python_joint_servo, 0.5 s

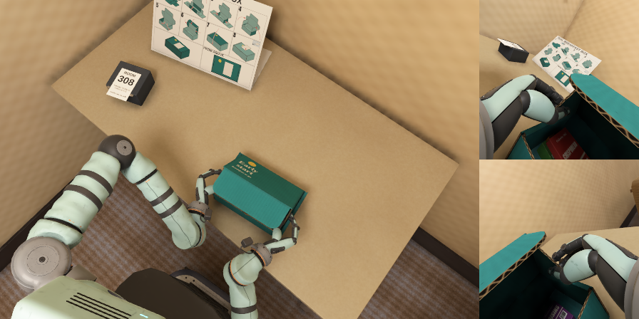R joints 8 8 -34 115 -38 -75 163, 493 -118 124, 91 35 -23, 36 -93 0, 0, tips 14 33 104, 22 44 104, 4 44 104. L joints 78 35 -109 115 115 148 -30, 497 107 125, 91 -36 -23, -37 -93 -1, 0, tips 15 -34 103, 17 -45 104, 3 -45 104. Torso joints 242. Base. Camera 235 -139 1144, 30 21 -93, 56 -83 -1
right.servo_j([0.146, 0.132, -0.596, 2.006, -0.661, -1.304, 2.838])
right.gripper.move(0.000)
right.move_thumb(0.014, 0.033, 0.104)
right.move_index(0.022, 0.044, 0.104)
right.move_middle(0.004, 0.044, 0.104)
left.servo_j([1.370, 0.610, -1.896, 2.011, 2.003, 2.590, -0.529])
left.gripper.move(0.000)
left.move_thumb(0.015, -0.034, 0.103)
left.move_index(0.017, -0.045, 0.104)
left.move_middle(0.003, -0.045, 0.104)
torso.move(0.242)
base.move(0.000, 0.000, 0.000)

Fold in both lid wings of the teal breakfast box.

right.servo_j([0.154, 0.130, -0.589, 2.007, -0.644, -1.294, 2.816])
right.move_thumb(0.016, 0.055, 0.093)
right.move_index(0.016, 0.029, 0.096)
right.move_middle(0.004, 0.038, 0.101)
left.servo_j([1.370, 0.615, -1.888, 2.012, 2.035, 2.553, -0.512])
left.move_thumb(0.014, -0.056, 0.092)
left.move_index(0.017, -0.030, 0.097)
left.move_middle(0.004, -0.037, 0.100)
